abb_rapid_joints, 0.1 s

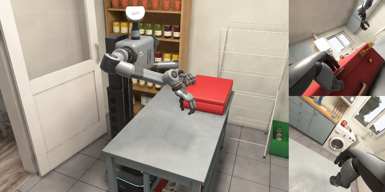R joints 73 92 -91 130 44 -52 81, 551 -259 1033, 2 0 -100, 100 -8 2, 40, tips 17 20 124, 26 75 125, 6 77 125, -15 76 121. L joints -42 13 32 121 114 -58 -85, 340 371 907, 64 -31 -70, -62 32 -72, 40, tips 17 -19 123, 26 -74 125, 6 -76 125, -15 -75 121. Torso joints 723. Base. Camera 975 -1479 1748, -45 78 -44, 87 50 -2
T_ROB_R: MoveAbsJ [72.9,91.6,-90.7,130.3,43.6,-52.0,81.2], vmax, fine, tool0;
T_ROB_R: g_MoveTo 40.0;
T_ROB_R: Set_thumb [16.8,19.9,123.7];
T_ROB_R: Set_index [26.1,75.5,125.0];
T_ROB_R: Set_middle [5.6,77.5,124.6];
T_ROB_R: Set_ring [-15.2,76.2,121.1];
T_ROB_L: MoveAbsJ [-42.4,12.6,32.1,120.9,113.8,-57.9,-84.8], vmax, fine, tool0;
T_ROB_L: g_MoveTo 39.7;
T_ROB_L: Set_thumb [17.1,-18.9,123.2];
T_ROB_L: Set_index [26.0,-73.9,124.9];
T_ROB_L: Set_middle [5.6,-76.3,125.1];
T_ROB_L: Set_ring [-15.1,-74.6,121.2];
Set_torso [723.5];
Set_base [0.0,0.0,0.0];

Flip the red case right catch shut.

T_ROB_R: MoveAbsJ [75.1,86.6,-92.6,131.3,40.8,-55.2,85.6], vmax, fine, tool0;
T_ROB_R: g_MoveTo 30.1;
T_ROB_R: Set_thumb [16.8,21.9,123.6];
T_ROB_R: Set_index [26.1,71.5,125.0];
T_ROB_R: Set_middle [5.6,72.5,124.6];
T_ROB_R: Set_ring [-15.2,72.2,121.1];
T_ROB_L: MoveAbsJ [-42.1,13.2,31.4,119.9,112.5,-57.7,-84.3], vmax, fine, tool0;
T_ROB_L: g_MoveTo 24.7;
T_ROB_L: Set_thumb [17.2,-18.7,123.2];
T_ROB_L: Set_index [25.1,-67.9,124.1];
T_ROB_L: Set_middle [5.6,-60.7,121.3];
T_ROB_L: Set_ring [-14.9,-74.2,121.1];
Set_torso [724.4];
Set_base [-0.1,0.0,0.0];
